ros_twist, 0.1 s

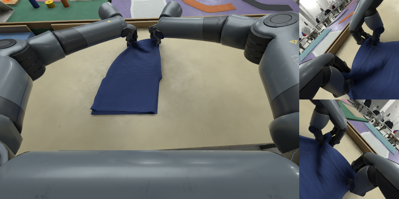R 731 -35 24, -6 -2 -100, 92 38 -6, 0, tips 16 46 120, 25 61 125, 6 61 124, -13 56 121. L 732 100 24, -3 1 -100, -90 43 3, 0, tips 18 -44 120, 25 -60 124, 6 -59 124, -13 -56 121. Base. Head 0 62. Camera 116 0 511, 47 0 -88, 0 -100 0

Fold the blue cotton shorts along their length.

right_twist: {linear: {x: -0.031, y: 0.000, z: 0.100}, angular: {x: 0.02, y: 0.03, z: 0.01}}
right_gripper: {position: 0.000}
right_thumb: {thumb_x: 0.000, thumb_y: 0.000, thumb_z: 0.000}
right_index: {index_x: 0.000, index_y: 0.000, index_z: 0.000}
right_middle: {middle_x: 0.000, middle_y: 0.000, middle_z: 0.000}
right_ring: {ring_x: 0.000, ring_y: 0.000, ring_z: 0.000}
left_twist: {linear: {x: -0.030, y: 0.002, z: 0.102}, angular: {x: 0.00, y: 0.00, z: 0.00}}
left_gripper: {position: 0.000}
left_thumb: {thumb_x: 0.000, thumb_y: 0.000, thumb_z: 0.000}
left_index: {index_x: -0.001, index_y: 0.014, index_z: -0.007}
left_middle: {middle_x: 0.000, middle_y: 0.000, middle_z: 0.000}
left_ring: {ring_x: 0.000, ring_y: 0.000, ring_z: 0.000}
cmd_vel: {linear: {x: 0.000, y: 0.000}, angular: {z: 0.00}}
head: {pan: 0.00, tilt: 0.00}
